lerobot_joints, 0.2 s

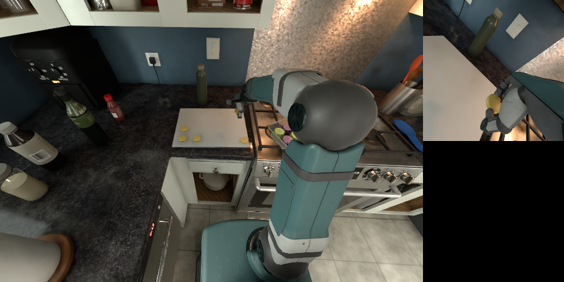R joints -3 16 105 21 1, 625 43 1032, 1 1 -100, 100 4 1, 21, tips 17 22 106, 17 71 108, 6 45 64. Torso joints 592. Base. Head 0 50. Camera 17 173 1539, 64 0 -77, 0 -100 0
{"j1.pos": -2.8, "j2.pos": 15.9, "j3.pos": 105.4, "j4.pos": 21.4, "j5.pos": 0.7, "grip.pos": 21, "thumb_x.pos": 16.6, "thumb_y.pos": 22.3, "thumb_z.pos": 106.1, "index_x.pos": 16.7, "index_y.pos": 71.0, "index_z.pos": 107.6, "middle_x.pos": 6.4, "middle_y.pos": 44.7, "middle_z.pos": 64.0, "t1.pos": 591.6, "forward.pos": 0.0, "left.pos": 0.0, "turn_left.pos": 0.0, "pan.pos": 0.1, "tilt.pos": 50.0}

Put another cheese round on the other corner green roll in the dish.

{"j1.pos": 2.7, "j2.pos": 12.2, "j3.pos": 110.4, "j4.pos": 20.5, "j5.pos": 0.4, "grip.pos": 17, "thumb_x.pos": 16.4, "thumb_y.pos": 24.1, "thumb_z.pos": 105.4, "index_x.pos": 16.8, "index_y.pos": 67.9, "index_z.pos": 106.3, "middle_x.pos": 6.4, "middle_y.pos": 44.7, "middle_z.pos": 63.9, "t1.pos": 591.6, "forward.pos": 0.0, "left.pos": 0.0, "turn_left.pos": 0.0, "pan.pos": 0.1, "tilt.pos": 50.0}
